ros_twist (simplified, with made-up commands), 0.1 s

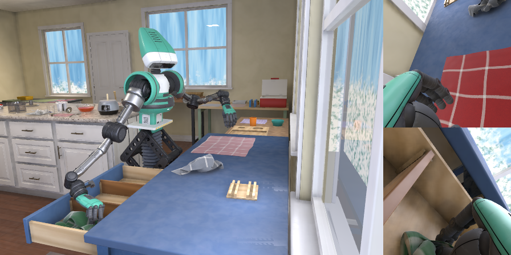R 106 -772 723, 21 -30 -93, 98 0 22, 0, tips 16 32 125, 23 48 125, 7 47 125, -10 43 56, -22 41 51. L 428 202 959, 0 1 -100, -57 82 0, 32, tips 15 -23 124, 21 -70 125, 4 -70 125, -13 -71 122, -28 -73 110. Base. Camera 813 -1618 1329, -32 92 -20, 95 32 -3

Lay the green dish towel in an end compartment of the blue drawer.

right_twist: {linear: {x: 0.012, y: -0.004, z: 0.001}, angular: {x: 0.00, y: 0.00, z: 0.00}}
right_gripper: {position: 0.000}
right_thumb: {thumb_x: -0.005, thumb_y: -0.061, thumb_z: 0.019}
right_index: {index_x: 0.022, index_y: 0.055, index_z: 0.019}
right_middle: {middle_x: 0.012, middle_y: 0.052, middle_z: 0.019}
right_ring: {ring_x: 0.001, ring_y: -0.013, ring_z: 0.023}
right_little: {little_x: -0.004, little_y: 0.000, little_z: 0.010}
left_twist: {linear: {x: 0.000, y: 0.000, z: 0.000}, angular: {x: 0.00, y: 0.00, z: 0.00}}
left_gripper: {position: 0.033}
left_thumb: {thumb_x: 0.000, thumb_y: 0.000, thumb_z: 0.000}
left_index: {index_x: 0.000, index_y: 0.000, index_z: 0.000}
left_middle: {middle_x: 0.000, middle_y: 0.000, middle_z: 0.000}
left_ring: {ring_x: 0.000, ring_y: 0.000, ring_z: 0.000}
left_little: {little_x: 0.000, little_y: 0.000, little_z: 0.000}
cmd_vel: {linear: {x: 0.000, y: 0.000}, angular: {z: 0.00}}
